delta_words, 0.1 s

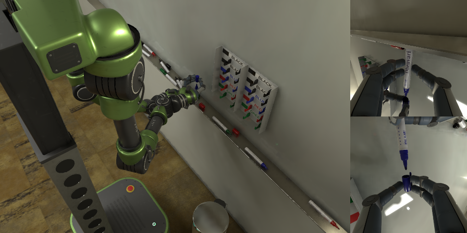R 80 984 1103, 35 2 94, -94 0 35, 13, tips 0 -19 145, 12 11 146, -12 12 146. L 78 1103 1111, 100 0 -1, 1 -1 100, 11, tips 0 13 145, 12 -15 146, -12 -14 145. Base. Camera 1153, -1 75 66, 100 2 0

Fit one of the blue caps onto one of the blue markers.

R down 3 tipaway 0 close 13t500506498i500495498m500494498 L left 1 down 1 tipleft 1 close 11t500495498i500505498m500505498 B500500500
